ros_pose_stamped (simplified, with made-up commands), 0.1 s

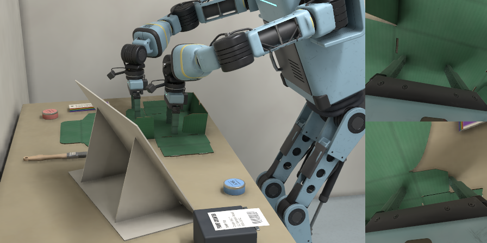R 589 -143 14, 1 2 -100, -4 -100 -2, 110. L 494 51 15, 9 0 -100, -3 -100 0, 99. Base. Camera 833 1857 671, -19 -92 -33, -98 21 -1
right_pose: {position: {x: 0.5893, y: -0.1434, z: 0.0137}, orientation: {x: -1.000, y: 0.019, z: -0.005, w: 0.012}}
right_gripper: {position: 0.1100}
left_pose: {position: {x: 0.4941, y: 0.0508, z: 0.0155}, orientation: {x: 0.999, y: -0.014, z: 0.045, w: 0.001}}
left_gripper: {position: 0.0991}
base: {forward: 0.0000, left: 0.0000, turn_left: 0.000}

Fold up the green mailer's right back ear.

right_pose: {position: {x: 0.5878, y: -0.1395, z: 0.0161}, orientation: {x: -0.998, y: 0.003, z: -0.044, w: 0.033}}
right_gripper: {position: 0.1092}
left_pose: {position: {x: 0.4941, y: 0.0529, z: 0.0015}, orientation: {x: 0.999, y: -0.016, z: 0.043, w: 0.000}}
left_gripper: {position: 0.0998}
